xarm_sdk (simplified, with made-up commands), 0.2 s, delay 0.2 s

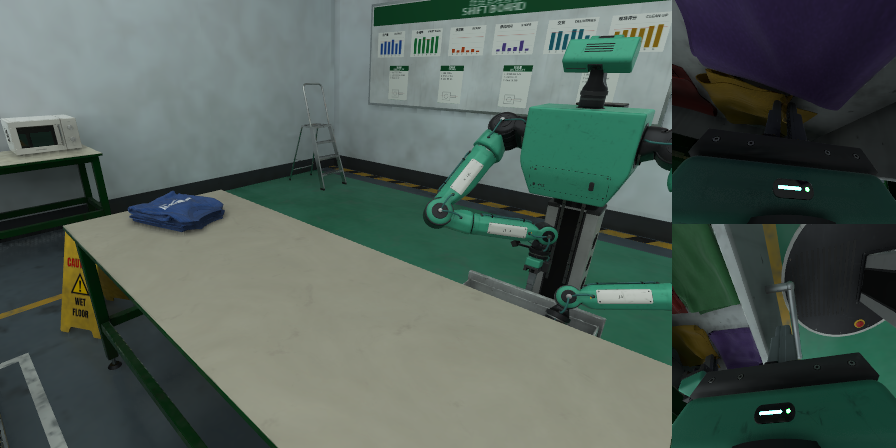R 193 -28 723, 17 -1 -99, -99 1 -17, 0. L 460 94 645, 54 -12 -83, -1 99 -14, 9. Base. Camera 1565 294 1459, -68 -64 -37, -69 73 0
right.set_servo_cartesian([193.3, -27.8, 722.6, -170.1, -0.3, -90.3])
right.set_gripper_position(0)
left.set_servo_cartesian([460.1, 94.0, 644.9, -170.2, 32.4, -174.3])
left.set_gripper_position(72)
base.move(0.0, 0.0, 0.0)

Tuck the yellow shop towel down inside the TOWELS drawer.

right.set_servo_cartesian([193.3, -27.7, 722.7, -170.1, -0.3, -90.3])
left.set_servo_cartesian([459.8, 88.3, 642.5, -171.4, 32.4, -174.9])
left.set_gripper_position(37)
base.move(0.1, 0.0, 0.0)
